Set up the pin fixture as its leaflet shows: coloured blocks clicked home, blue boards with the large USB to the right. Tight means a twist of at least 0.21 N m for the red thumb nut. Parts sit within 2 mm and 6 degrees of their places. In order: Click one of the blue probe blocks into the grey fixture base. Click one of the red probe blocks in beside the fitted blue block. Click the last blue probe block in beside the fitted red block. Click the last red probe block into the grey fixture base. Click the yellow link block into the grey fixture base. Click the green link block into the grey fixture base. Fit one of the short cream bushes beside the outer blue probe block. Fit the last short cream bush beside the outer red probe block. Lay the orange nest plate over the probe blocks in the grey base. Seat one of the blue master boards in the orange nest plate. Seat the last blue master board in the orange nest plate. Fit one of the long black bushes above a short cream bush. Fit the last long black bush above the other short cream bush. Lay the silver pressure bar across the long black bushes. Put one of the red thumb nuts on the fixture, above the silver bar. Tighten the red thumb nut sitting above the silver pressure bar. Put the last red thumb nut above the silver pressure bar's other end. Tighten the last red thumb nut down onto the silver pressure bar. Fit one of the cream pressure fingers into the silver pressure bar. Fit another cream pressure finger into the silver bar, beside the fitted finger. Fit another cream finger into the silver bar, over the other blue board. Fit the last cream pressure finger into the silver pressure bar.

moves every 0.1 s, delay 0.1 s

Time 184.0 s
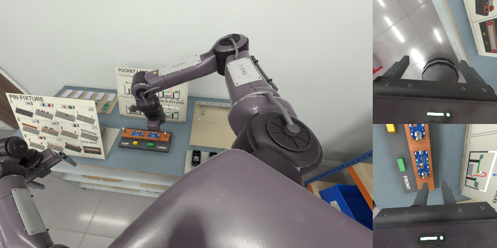C552 R472645360502598522512478597028e539550351 L374647299500600500565500576110e431606232 E451552

R549502518498500501500e548503491
R549502517498500501500e547503487
R548502517498500501500
R549502517498500501500
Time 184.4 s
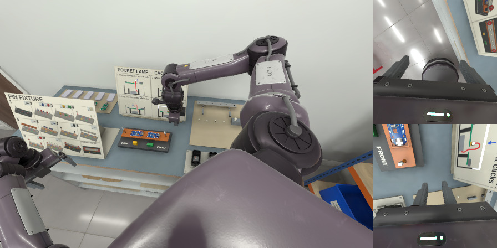C552 R496645369499598518512482598032e567551344 L374647299500600500565500576110e431606231 E451552

R549503517498500502500
R549502518498500502500
R549502518498500502500
R548502518497500502500
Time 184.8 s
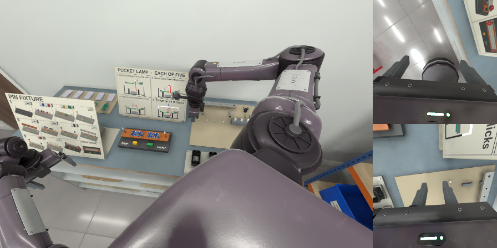C552 R517647378497599514512486598032e583553334 L374647299500600500565500576110e430606231 E451552

R548502517497500501500
R548502517498500502500e514505485
R549502517498500502500e512506488
R549502518498500502500
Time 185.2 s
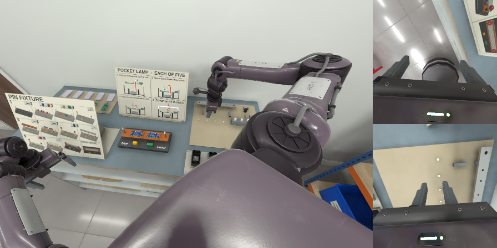C552 R536648385494599510512490599032e590554328 L374647299500600500565500576110e430606231 E451552

R549503517497500501500
R548502517497500501500
R547501518498500502500
R548502518
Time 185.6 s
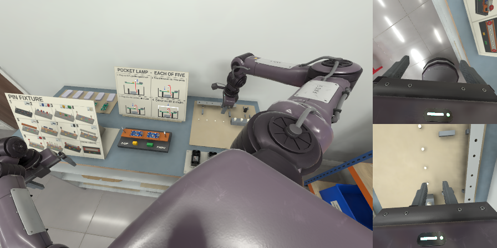C552 R560650394491599505512496599032e592554326 L374647299500600500565500576110e430606231 E451552

R549502518499500501500
R549503517498500501500
R547505516498500501500
R545506516
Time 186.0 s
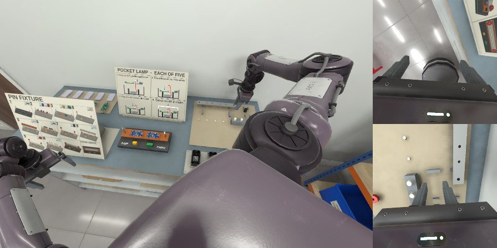C552 R579651401489599503512499599032e588553330 L373647299500600500565500576110e430606231 E451552

R539508515
R531511511
R518514505
R507514500500501500500
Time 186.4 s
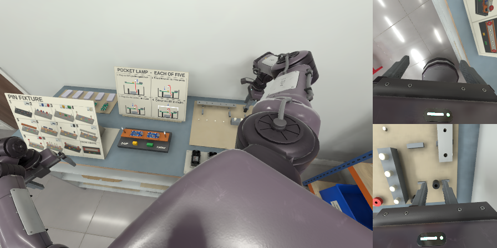C552 R596656408488599502512500599032e576557339 L373647299500600500565500576110e430606231 E451552

R501508498
R500502498
hold
hold
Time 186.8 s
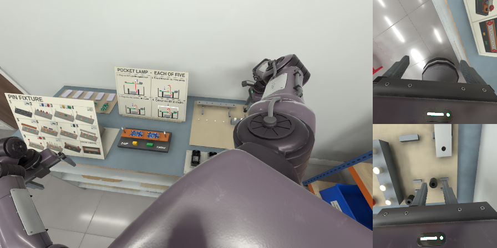C552 R598660409488599502513500599032e574560340 L373647299500600500565500576110e430606231 E451552

hold
hold
R499497497
hold
R499497497
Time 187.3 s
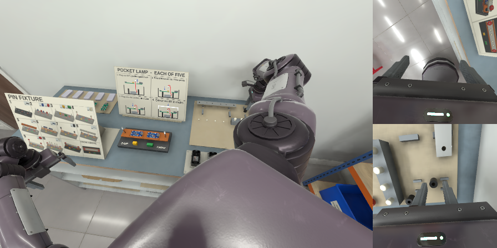C552 R598660408488599502513500599032e574559340 L373647299500600500565500576110e430606231 E451552

hold
hold
hold
R499502496
R499506495
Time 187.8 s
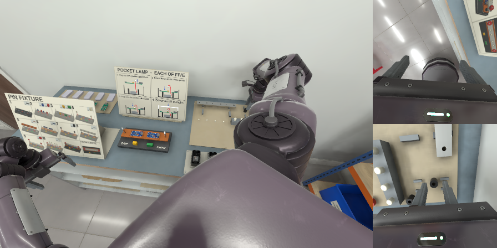C552 R598660408488599502513500599032e575559339 L373647299500600500565500576110e430606231 E451552

R500510496
R500512497
R499510498
R500507499
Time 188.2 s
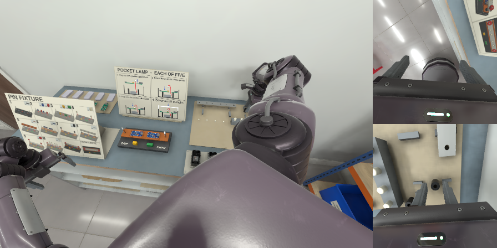C552 R597664408488599502513500599032e574561339 L373647299500600500565500576110e430606231 E451552

R500503499
hold
hold
R500498497500500500467
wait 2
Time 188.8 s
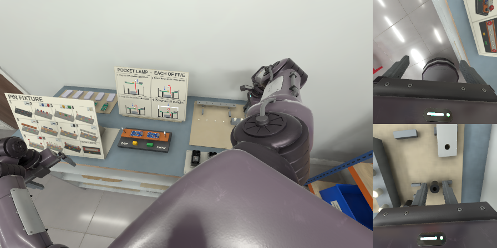C552 R597667408488599501513500599032e574562340 L373647299500600500565500576110e430606231 E451552

hold
hold
hold
hold
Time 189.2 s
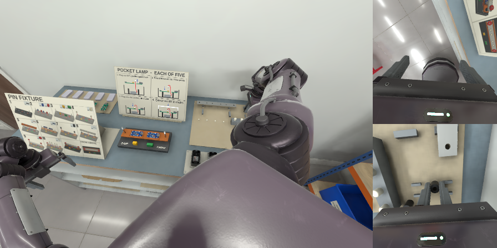C552 R597667408488599501513500599017e574562340 L373647299500600500565500576110e430606231 E451552

hold
R499488498
R496479498
R484477494
R470479489
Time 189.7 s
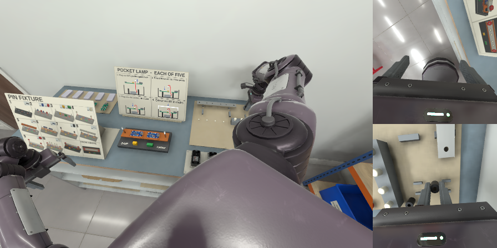C552 R596662407488599502513500599017e575560339 L373647299500600500565500576110e430606231 E451552

R458483486
R451487484
R448489483
R447490484
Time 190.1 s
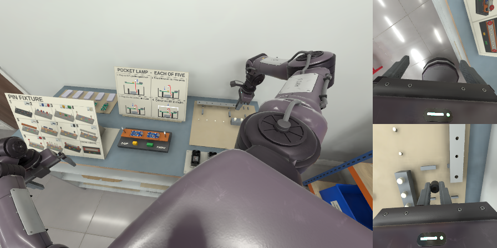C552 R577655402488599502513500599017e584553333 L373647299500600500565500576110e430606231 E451552

R447492485
R447493484
R447492484
R447492484
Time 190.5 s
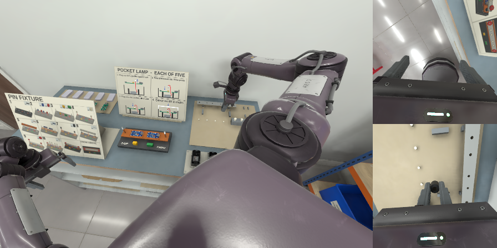C552 R551652395488599502513500599017e587553331 L374647299500600500565500576110e430606231 E451552

R447492484
R448492484
R448492484
R448492484
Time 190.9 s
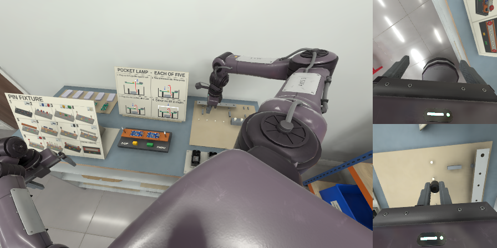C552 R531649390488599502513500599017e584553334 L374647299500600500565500576110e430606231 E451552

R448492484
R447492485
R448493485
R448493484e467499518
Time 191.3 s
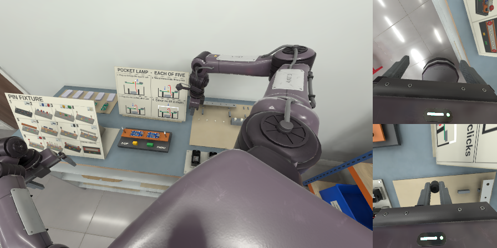C552 R505646383488599502513500599017e571553342 L374647299500600500565500576110e430606231 E451552

R448492484e464498516
R448491484e461498516
R448492484
R448492485
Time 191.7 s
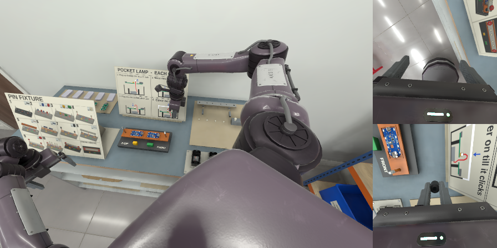C552 R482643376488599502513500599017e556552348 L374647299500600500565500576110e431606231 E451552

R448493484
R448493484
R448492484
R448492484
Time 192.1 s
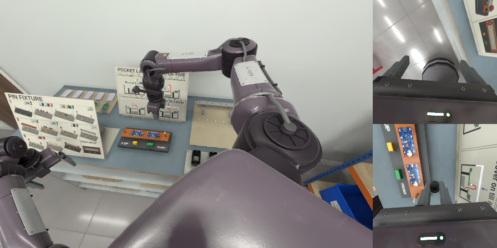C552 R462640371488599501513500599017e541553351 L374647299500600500565500576110e431606231 E451552

R448492484
R448492484e447496491
R449494484e447495486
R450496485e446495482
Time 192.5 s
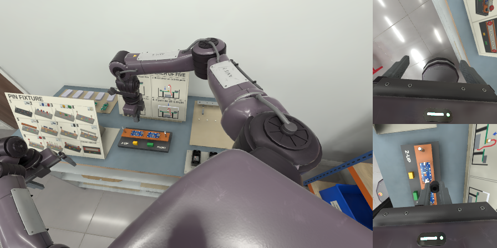C552 R436637364488599501513500599017e515551348 L374647299500600500565500576110e431606231 E451552

R458501486e452498481
R466506489e459503482
R481512494
R494514497
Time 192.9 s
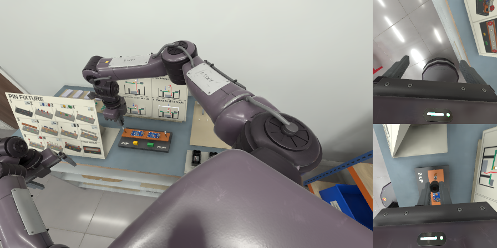C552 R421639360488599501513500599017e501551342 L375647299500600500565500576110e432606232 E451552

R501509499
hold
hold
hold
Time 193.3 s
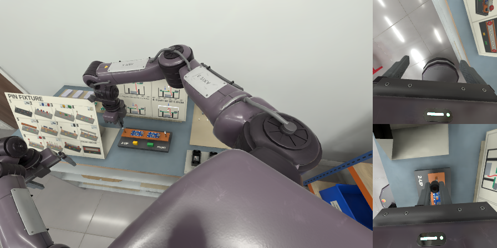C552 R421643360488599502513500599017e499553341 L374647299500600500565500576110e431606231 E451552

hold
hold
R502500499
hold
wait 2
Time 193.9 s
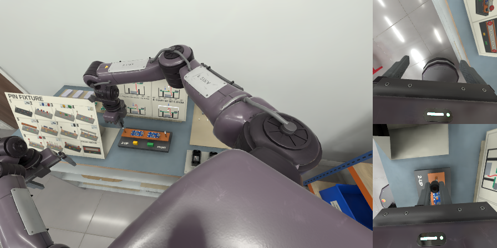C552 R421643360488599502513500599017e499553341 L374647299500600500565500576110e431606231 E451552

hold
R501499499
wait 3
R501501500
R501503501
R501505500
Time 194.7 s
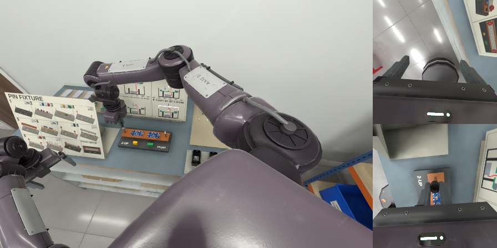C552 R421644361488599502513500599017e498554341 L374647299500600500565500576110e431606232 E451552

R501505499
R501505499
R501504499
R501504498
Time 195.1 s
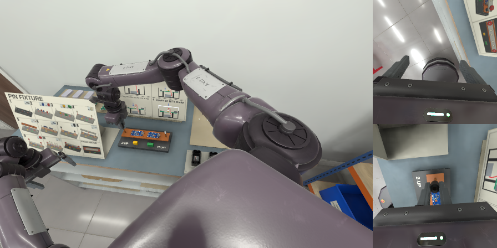C552 R421646361488599501513500599017e498555341 L374647299500600500565500576110e431606231 E451552

R501505498
R501505499
R501504499
R501504498
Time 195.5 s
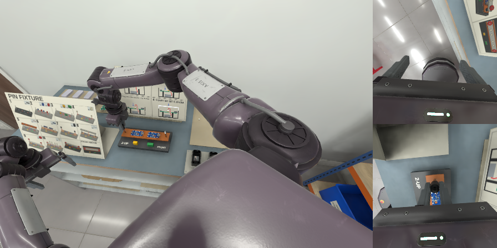C552 R421649361488599502513500599017e498556340 L374647299500600500565500576110e431606231 E451552

R502504498
R502502498
hold
hold
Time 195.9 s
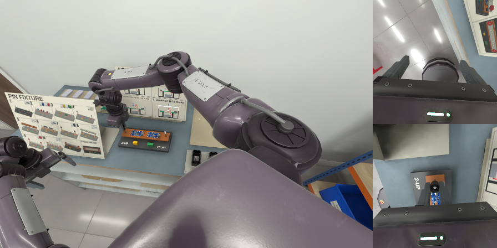C552 R421650361488599502513500599017e498557340 L374647299500600500565500576110e432606231 E451552

R501505499
R501511499
R501513498
R501512498
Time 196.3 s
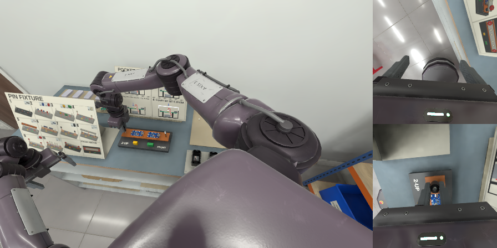C552 R421654361488599501513500599017e497559339 L374647299500600500565500576110e432606232 E451552

R501509499
R501506499
hold
hold
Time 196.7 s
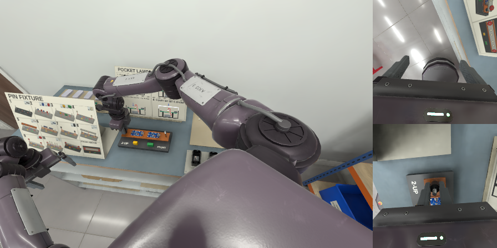C552 R421658361488599502513500599017e496561338 L374647299500600500565500576110e432606231 E451552

hold
R501500498500500500511
hold
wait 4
R502499499
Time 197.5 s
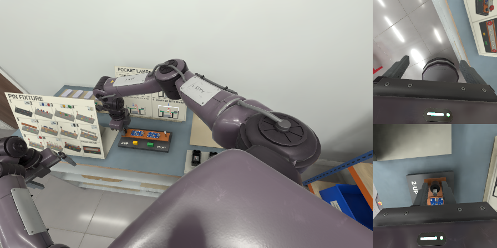C552 R421658361488599502513500599028e496561338 L374647299500600500565500576110e431606231 E451552

hold
hold
hold
R501490498
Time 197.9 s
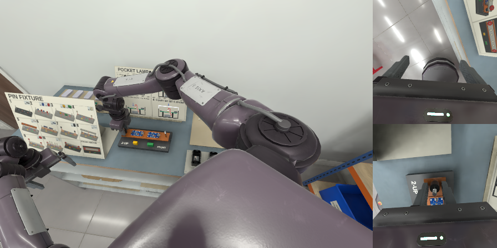C552 R421658361488599502513500599028e496561339 L374647299500600500565500576110e431606231 E451552

R502479499
R508470500
R517467501500500500503
R532473504500502500500e529483517
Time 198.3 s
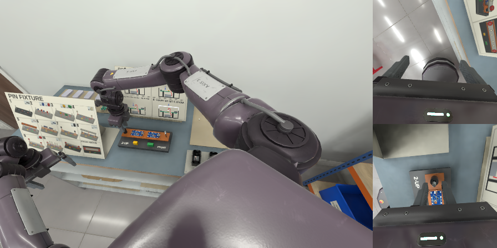C552 R423648361488599502513500599028e499558341 L375647299500600500565500576110e432606232 E451552

R545482506500505499500
R552491507500507499500
R554497508499508499503
R554501508499509499500
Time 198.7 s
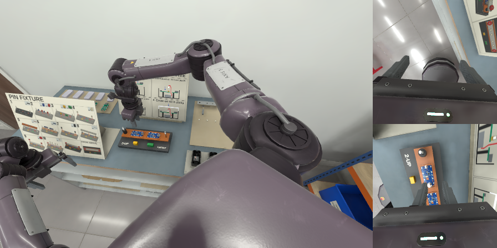C552 R442643364489599503521499598031e517553349 L374647299500600500565500576110e431606231 E451552

R553502507500510499500
R553502507500511499500
R553502507499512499500
R554502507499513499500
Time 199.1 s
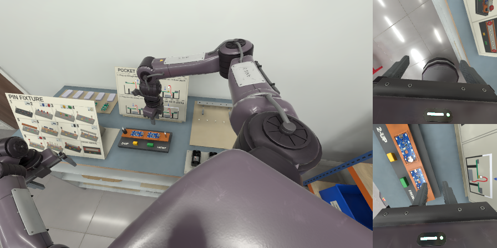C552 R466644368490599504536500593031e539553351 L374647299500600500565500576110e431606231 E451552

R554502508500513499500e539498494
R553502507500513498500
R553502507499514498500
R553502507499515499500
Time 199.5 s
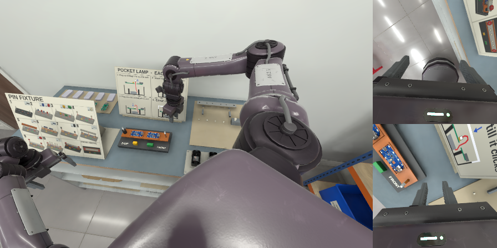C552 R489645371493600505554500584031e559553348 L374647299500600500565500576110e431606231 E451552

R553502507499515499500
R554502507499515499500
R554502507499515499500
R553502508499515499500
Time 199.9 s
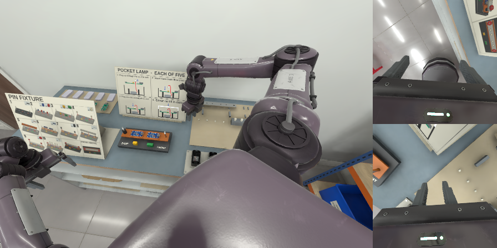C552 R513646375495600504572500569031e576553340 L374647299500600500565500576110e430606231 E451552

R553502508499515499500
R553502507499515499500
R553502507499515499500e518501482
R553502507499514499500e515502483
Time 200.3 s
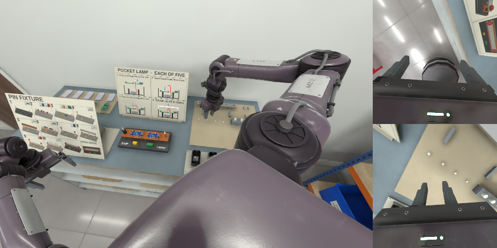C552 R536647379497600504586501551031e588552330 L374647299500600500565500576110e430606231 E451552

R553502507499514499500e513501485
R553501507499513499500e511500487
R553502507499512499500
R552502507499512499500
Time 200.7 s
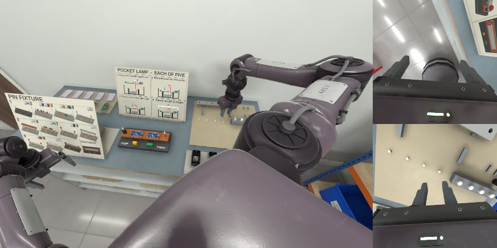C552 R560648383499600502595500532031e595552322 L374647299500600500565500576110e430605232 E451552

R552502507500512499500
R553502507500511500500
R553502507499509500500
R552503507499508499500
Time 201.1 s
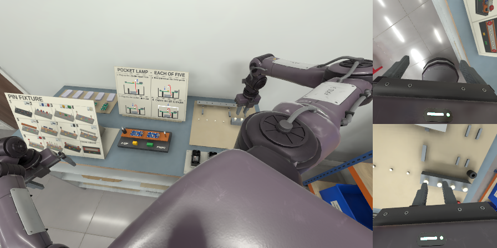C552 R586650387499600500599500514031e597551319 L373647299500600500565500576110e430606232 E451552

R549505507500507499500
R542508505500505500500
R534512503500503500500
R520514502
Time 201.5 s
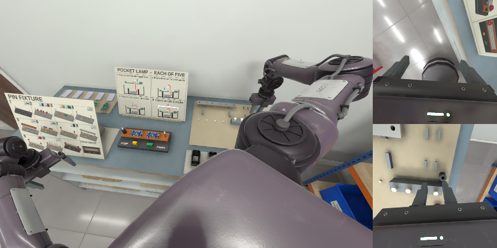C552 R604654390499600499600501506031e594551323 L373647299500600500565500576110e430606231 E451552

R509513500501501499500
R502507499
hold
hold
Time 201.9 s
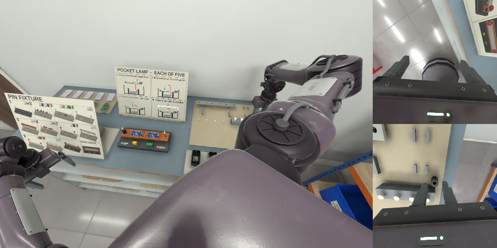C552 R607658390500600500600500505031e592552325 L373647299500600500565500576110e430606231 E451552

R500499498
R500500498
R500502497
R499506496
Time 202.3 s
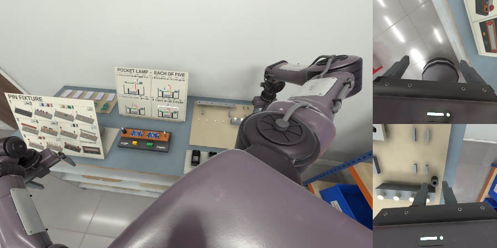C552 R607658390500600500600500505031e592552325 L373647299500600500565500576110e430606231 E451552

R500512497
R500515498
R500515499
R499512499
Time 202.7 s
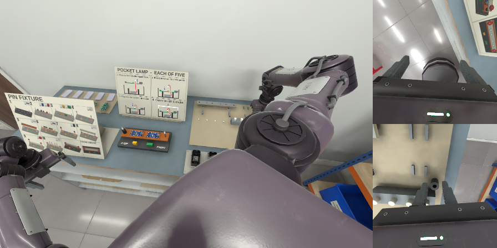C552 R607665390500600500600500505031e590553327 L373647299500600500565500576110e430606231 E451552

R500506498
hold
R500498498
R500498498500500500468
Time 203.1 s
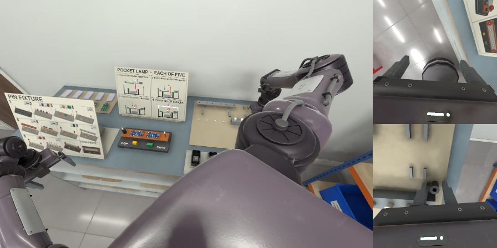C552 R607667389500600500600500505031e589553328 L373647299500600500565500576110e430606231 E451552

hold
hold
hold
hold
hold
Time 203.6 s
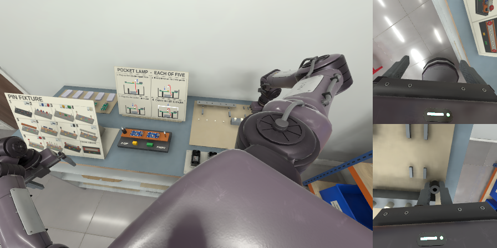C552 R607667389500600500600500505018e589553328 L373647299500600500565500576110e430606231 E451552

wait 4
R499498498
hold
hold
R499498499
hold
R500497498
